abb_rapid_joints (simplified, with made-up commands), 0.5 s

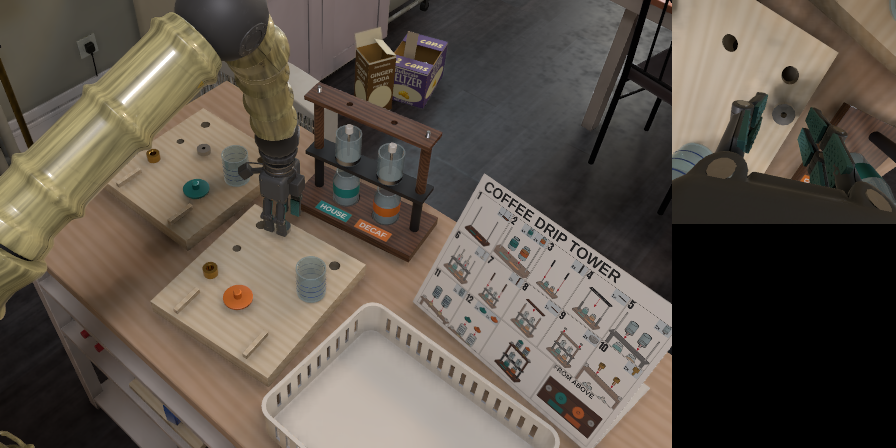R joints 122 24 5 98 -39 -27 -68, 738 -381 940, 0 0 -100, 100 -7 0, 53. Torso joints 817. Base. Camera -210 -840 2089, 63 22 -75, 35 -94 2
MoveAbsJ [121.8,24.1,5.0,98.0,-39.2,-27.3,-68.4], v10, fine, tool0;
g_MoveTo 52.6;
Set_torso [816.6];
Set_base [0.0,0.0,0.0];

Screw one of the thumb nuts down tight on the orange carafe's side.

MoveAbsJ [119.2,23.8,5.2,96.9,-39.4,-25.9,-68.2], v60, fine, tool0;
g_MoveTo 20.6;
